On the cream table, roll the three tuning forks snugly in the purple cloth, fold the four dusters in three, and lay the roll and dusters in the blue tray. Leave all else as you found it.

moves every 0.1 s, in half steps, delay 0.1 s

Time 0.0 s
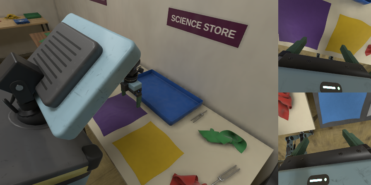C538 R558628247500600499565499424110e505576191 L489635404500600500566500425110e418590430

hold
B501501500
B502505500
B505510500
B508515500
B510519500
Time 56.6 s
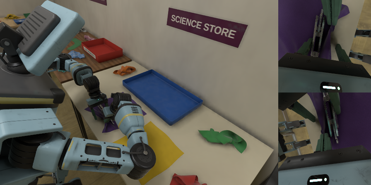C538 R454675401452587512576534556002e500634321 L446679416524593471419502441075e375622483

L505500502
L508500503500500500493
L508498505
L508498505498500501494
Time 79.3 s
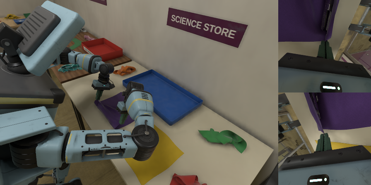C538 R477670393466590474573543553001e503621331 L433671446466590475427457447002e379612484

R506518504497500503500 L504514505497500503500
R505516502 L506514504499500503500
R506516504499500503500 L505514502499500503500
R503514503 L503512503499500503500
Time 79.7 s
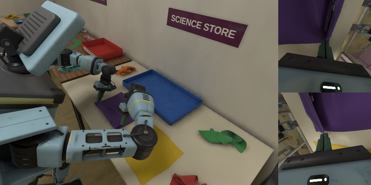C538 R478673394464589473572545552001e502623333 L434673447464589473428455447002e381614482

R503512501499500503500 L501510502499500503500
L501506502
hold
hold
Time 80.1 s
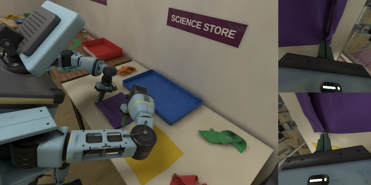C538 R479675395462588472571547552001e501624333 L434675447462588472429453448002e381615482

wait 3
R501502502 L500500500
R499504503 L500502500
R497506503 L501506497
R497508503 L501506497e504496499
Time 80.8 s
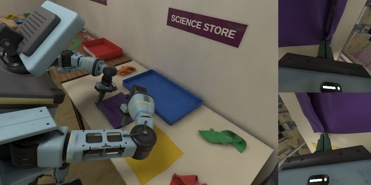C538 R478676395462588473571547552001e501624334 L434676447463589472429453448002e381615482

L499504498
R498504501 L500502500
hold
hold
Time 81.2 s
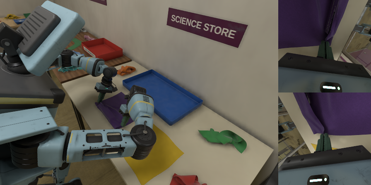C538 R478677395462588472571547552001e501625334 L434676447462589472429453448002e382615482

hold
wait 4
R500500500500500500517
hold
hold
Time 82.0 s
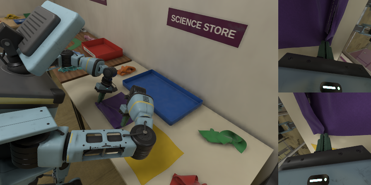C538 R478677395462588473571547552017e501625334 L434676447462589472429453448002e382615482

hold
hold
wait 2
R504486505503500497505
R507470508508502493510e508478493
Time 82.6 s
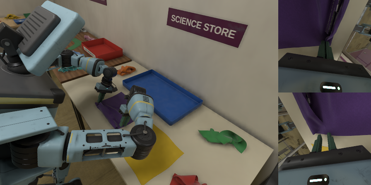C538 R478676396463589473572546553019e501624334 L434677447462588472429453448002e382615482

R508462510514502491500e511472483
R503466507517502489505
R495474508518502491500
R483482513520504490505
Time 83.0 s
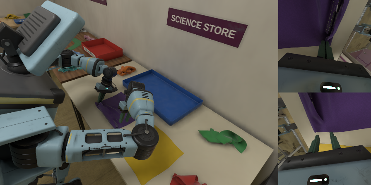C538 R479669398470594484576534556033e503620330 L434676447462589472429453448002e382615482

R465488520522502490500
R451490528524502489504
R439492532524502491500
R436494533524504491504
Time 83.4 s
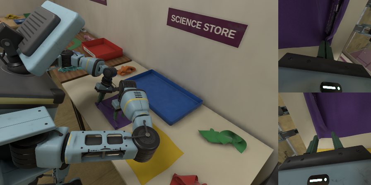C538 R467666404478598504579516559046e503620329 L434676447462588472429453448002e382615482

R442498533521502492500
R449500530517502494500
R459506527515502494500e495504519
R464510524514500497500
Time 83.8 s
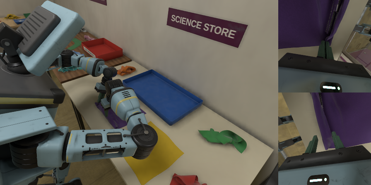C538 R457667410484597516581504559046e502622334 L434676447462589472429453448002e382615482

R471512520510500498500
R478514515507500497500
R488508509
hold
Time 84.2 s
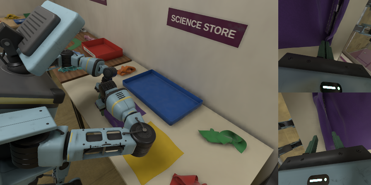C538 R453669413485597520581500559046e501624336 L434676447462589472429453448002e382615482

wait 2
R500500500
R500502500
R500506500
R500510500
R500512500
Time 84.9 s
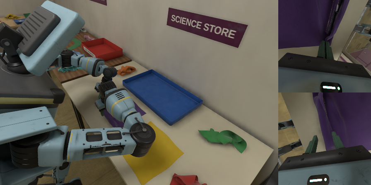C538 R453670413485597520581500559046e500625336 L434676447462589472429453448002e382615482

R500512500
R500512500
R500512500
R500512500
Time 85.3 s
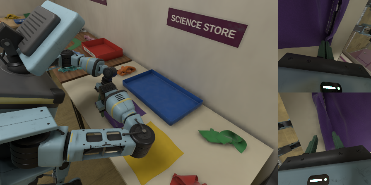C538 R453673413485597520581500559046e500626336 L434676447462589472429453448002e382615482

R502512499
R502512499
R500512500
R500512500
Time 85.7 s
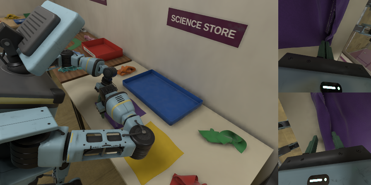C538 R454675413485597520581500559046e500627335 L434676447462589472429453448002e382615482

R500510500
R500510500
R500510500
R500510500
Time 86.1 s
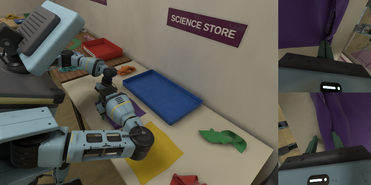C538 R454677413485597520581500559046e499628335 L434676447462589472429453448002e382615482

hold
R500502500
hold
hold
R501500502500500500495
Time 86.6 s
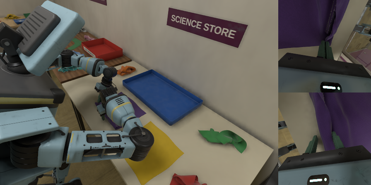C538 R454678413485597520581500559046e499629335 L434676447462589472429453448002e382615482

hold
R501500502500500500494
R503500503
R503500503500500500496
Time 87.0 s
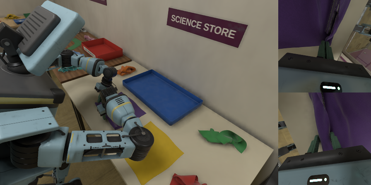C538 R454679413485597520581500559036e499629335 L434676447462589472429453448002e382615482

hold
hold
R500500500500500500497
hold
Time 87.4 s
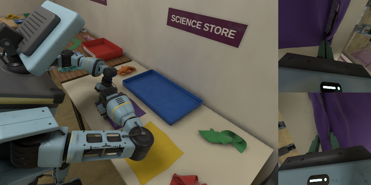C538 R454679414485597520581500559029e499629335 L434676447462589472429453448002e382615482

R500500500500500500497
hold
R500500500500500500497
hold
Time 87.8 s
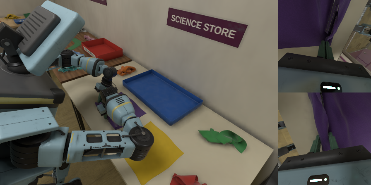C538 R454679414485597521581500559025e499629335 L434676447462589472429453448002e382615482

R500500500500500500497
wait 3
R500500500500500500494 L500500500500500500516
hold
R500500500500500500494
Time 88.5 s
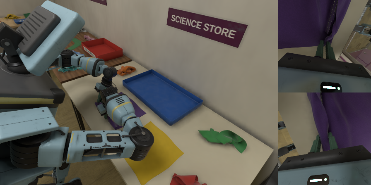C538 R454679414485597521581500559025e499629335 L434676447462589472429453448018e382615482

hold
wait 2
L504490500500500496504
L508478503502498493508
L508470505503498490500
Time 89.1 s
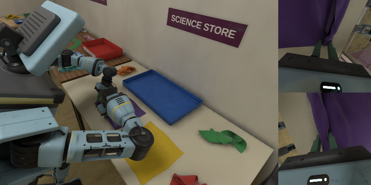C538 R454679414485597521581500559025e499629335 L435673447466590473427456447026e381614482

L508468505502498489504
L508470505500498489500
L508476503501498491500
L503488503
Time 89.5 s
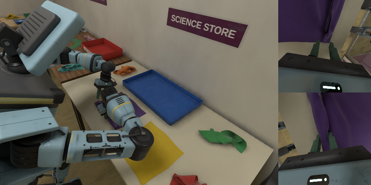C538 R454679414485597521581500559025e499629335 L437668448472592473425462446030e378611484

L501496502
hold
hold
R500498500499500503500 L502494495502498493503
L504486488505498485506
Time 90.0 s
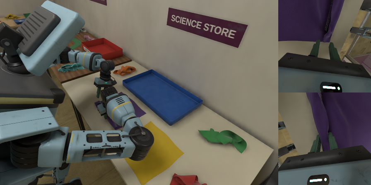C538 R454678414485597520581500559025e499629335 L437668448473593474425463445032e378610485

R500496500498500505500 L504478483505498481500
R500494500496500506500 L505478481507498478503
R500492500495498508500 L505480479508498476500e480484510
R499492503495498508500 L505480479509498473500e476482511
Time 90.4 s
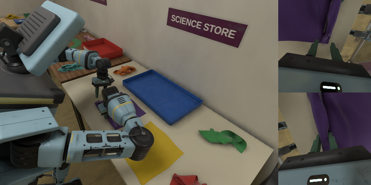C538 R454678414481597518581505559025e499629336 L438663444488597478421477443039e373607487

R501492502493500509500 L507484478510498470500e476486511
R500492500494500511500 L506490476511498472503
R500492500492500512500 L503494475509500473500
R500492500490500512500 L503496475511502472500
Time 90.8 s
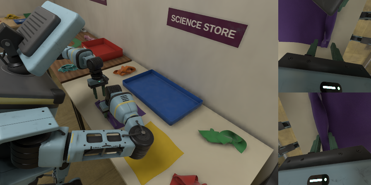C538 R454676414473596513580514559025e499629337 L440660440509599486420499440042e369605489

R501492502489500515500 L502502471511502472500
R502492499487500518500 L502502467511502472500
R502492499484500521500e496498512 L503502469513502473500
R501492502485500523500e495498515 L502502471513500473500
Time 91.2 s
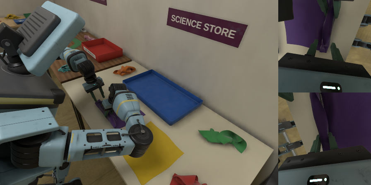C538 R455675414462592504577529557025e498629339 L440660434529595494421521442042e368606489

R501492502484500521500 L500502477513500472500
R500494500484500521500 L499502481511502472500
R502494499486500520500 L498504490514502475500
R502496499486500518500 L496508495515500477500
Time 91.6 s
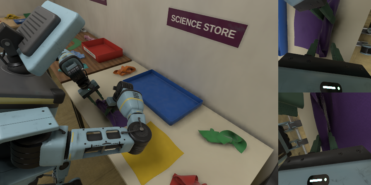C538 R455673414448585494571547553024e497630342 L441661429548588503427542446042e368609489

R503496501486500518500 L497510497517500476500
R501494502486500520500 L497512499517500476500e503520497
R501494502486500518500 L499514498516500479500
R502496499487500516500 L499512498514500480500
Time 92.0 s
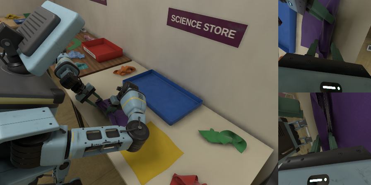C538 R455672414436576485563562547024e495631346 L440663429562577513436560452042e369614488

R500498500491500514500 L499512498513502482500
R500500500494500511500 L498508501510500488500
R500500500496500506500 L498506501
hold
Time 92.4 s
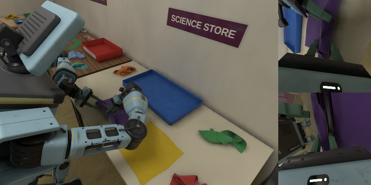C538 R455672414430568481557571543024e493633349 L440665428570569520443570458042e369618487

hold
hold
hold
hold
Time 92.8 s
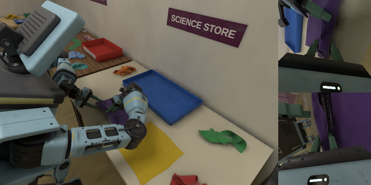C538 R455672414429568480557571542024e493633349 L440665428570569520443570458042e369619487

hold
hold
hold
L503504501
L508508503
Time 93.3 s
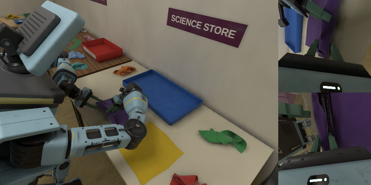C538 R455672414430568480557571542024e493633349 L440665428570569520443570458042e369619487

L511512506
L512514508
L512516510
L512516510
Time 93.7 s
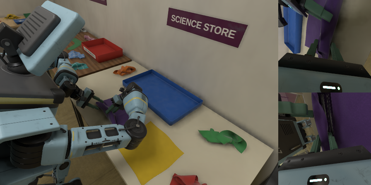C538 R455672414430568480557571542024e493633349 L442668430570569520443570458042e369620487

L512516510
L512514508
L509512507
L507508506501502497500
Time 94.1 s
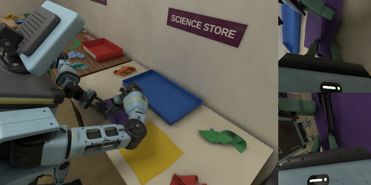C538 R455672414430568480557571542024e493633349 L445671432570569520443570458042e368621487

L503504503
L500502500500500500500
hold
hold
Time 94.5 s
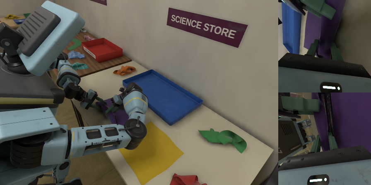C538 R455672414430568480557571542024e493633349 L445672432571568519443571458042e368621487

L500500500500500500495
hold
L500500500500500500495
hold
